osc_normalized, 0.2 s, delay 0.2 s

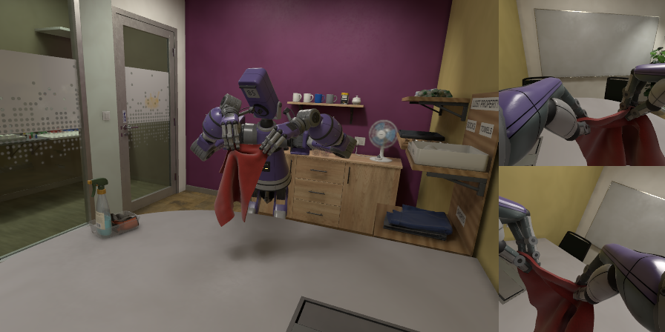R 662 -34 443, 33 22 -92, 94 5 35, 0, tips 15 39 125, 23 52 126, 4 49 126, -13 47 121. L 661 68 443, 19 -64 -75, -95 8 -31, 0, tips 15 -38 125, 21 -51 126, 4 -50 127, -12 -47 122. Base. Camera 1701 204 617, -96 -17 -22, -19 98 4

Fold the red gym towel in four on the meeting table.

[-0.001, -0.053, 0.001, 0.000, 0.000, 0.000, 1.00, -0.001, -0.009, 0.002, 0.000, 0.000, 0.000, 0.005, 0.006, -0.002, 0.000, 0.000, 0.000, 0.000, 0.000, 0.000, 0.000, 0.000, 0.000, 1.00, 0.000, 0.000, 0.000, 0.000, 0.000, 0.000, 0.000, 0.000, 0.000, 0.000, 0.000, 0.000, 0.000, 0.000, 0.000]
